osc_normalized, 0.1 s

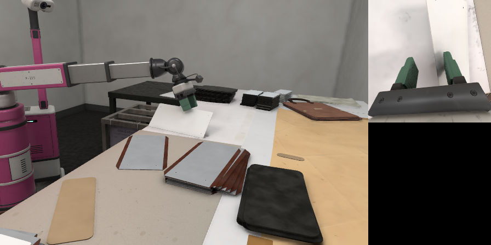R 450 783 93, 36 25 -90, 57 -82 0, 50. Camera 1484 242 377, -86 43 -29, 43 90 4

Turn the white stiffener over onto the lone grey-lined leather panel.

[0.043, -0.066, 0.037, 0.000, -0.007, 0.000, 0.26]
